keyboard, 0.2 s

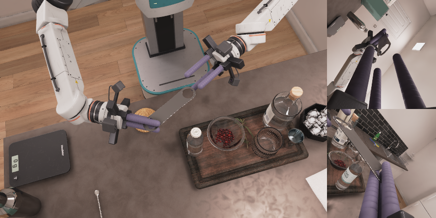R -73 696 273, 97 0 -26, 0 -100 0, 8. L 36 690 398, -73 0 -68, 59 -50 -63, 44. Camera 967, -7 91 42, 100 8 0

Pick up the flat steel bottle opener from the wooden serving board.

R> d1 f1 w4 q1 x4
